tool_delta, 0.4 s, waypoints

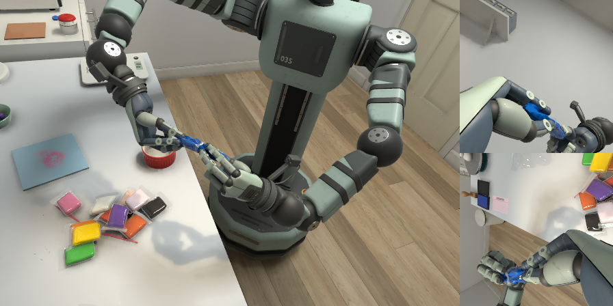R -52 386 408, 92 0 -39, -15 92 -36, 0, tips 9 30 106, 20 38 104, 5 44 108, -8 35 50. L 6 378 381, -78 -28 56, 33 57 75, 7, tips 13 -24 105, 20 -41 105, 5 -46 106, -8 -34 51. Camera 623, 8 70 71, 99 -11 0

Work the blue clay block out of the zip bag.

R500500497501500500500t504513497i499497499m499492496r500500499 L502500496500499500495t500487497i499504499m500507497r500499497
